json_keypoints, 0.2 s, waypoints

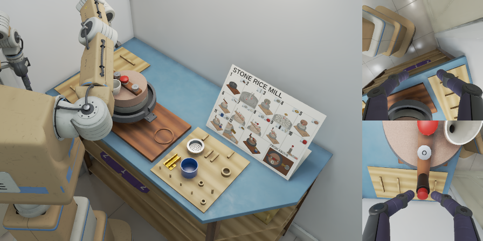R 574 -178 277, 13 16 -98, -78 62 0, 29, tips 0 -23 145, 0 23 147. L 405 90 254, 0 0 -100, 88 48 0, 50, tips 0 34 146, 0 -33 147. Base. Camera -565 -531 1229, 64 2 -77, 3 -100 0
{"right": {"points": [558.8, -197.2, 394.7, 593.3, -193.3, 277.2, 554.9, -162.5, 277.2], "thumb": [0.0, -23.0, 145.5], "index": [0.0, 22.8, 146.6]}, "left": {"points": [404.4, 89.9, 374.0, 435.6, 106.5, 254.1, 373.9, 72.6, 254.0], "thumb": [0.0, 33.9, 146.2], "index": [0.0, -33.2, 147.0]}, "base": [0.0, 0.0, 0.000]}

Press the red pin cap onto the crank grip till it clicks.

{"right": {"points": [558.8, -196.3, 409.4, 593.7, -192.6, 292.0, 554.8, -161.4, 292.0], "thumb": [0.0, -24.0, 146.5], "index": [0.0, 23.4, 146.5]}, "left": {"points": [405.1, 90.5, 373.5, 435.7, 106.9, 253.3, 373.9, 73.0, 253.6], "thumb": [0.0, 34.0, 146.2], "index": [0.0, -33.0, 147.0]}, "base": [-0.3, -0.3, 0.002]}
